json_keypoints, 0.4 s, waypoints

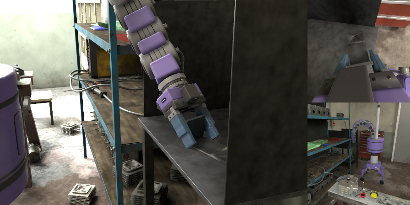R 535 -187 176, 17 -66 -73, -96 -27 2, 65. Base. Camera 155 -796 470, 38 88 -28, 92 -40 -1
{"arm": {"points": [514.3, -108.2, 264.3, 575.6, -175.9, 175.6, 494.0, -198.6, 176.9]}, "base": [0.0, 0.0, 0.000]}

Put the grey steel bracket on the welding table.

{"arm": {"points": [580.7, -96.6, 285.9, 609.4, -171.7, 189.3, 534.9, -170.0, 194.8]}, "base": [0.1, 0.2, 0.000]}
